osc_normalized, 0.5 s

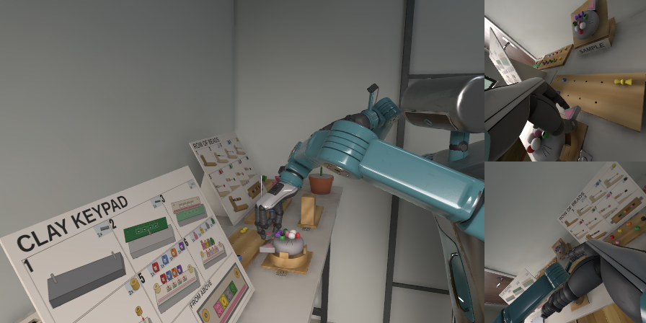R 478 -127 313, 30 95 -12, 86 -32 -39, 96, tips 15 -12 123, 21 106 124, 4 106 125. L 627 28 53, 0 0 -100, -63 -77 0, 13, tips 15 -27 124, 15 -65 126, 7 -45 64. Camera 451 915 408, 27 -95 -18, -96 -27 0

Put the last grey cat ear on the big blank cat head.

[0.000, 0.000, 0.000, 0.000, 0.000, 0.000, -1.00, 0.000, 0.000, 0.000, 0.000, 0.000, 0.000, 0.000, 0.000, 0.000, -0.007, -0.007, -0.007, -0.001, -0.030, 0.098, 1.00, 0.000, 0.000, 0.000, 0.000, 0.000, 0.000, 0.000, 0.000, 0.000]
